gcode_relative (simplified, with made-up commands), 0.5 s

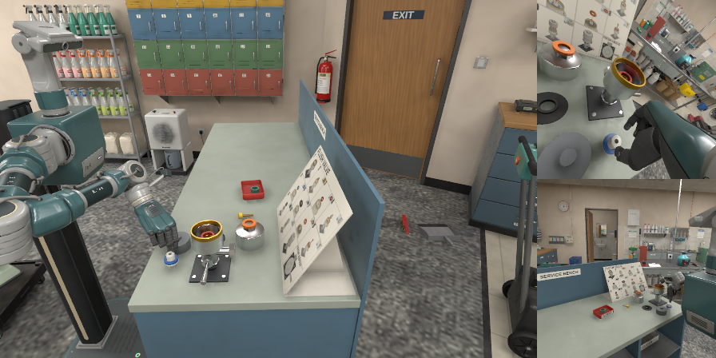R 406 -228 82, 1 1 -100, 77 -63 1, 19, tips 15 23 124, 15 71 125, 6 43 74, -10 40 66, -22 39 60. Base. Camera 699 -910 648, 0 89 -46, 100 0 -1

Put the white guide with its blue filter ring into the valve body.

G91 G1 X0.5 Y0.2 Z-13.9 A0.0 B0.0 C0.0 S18.5
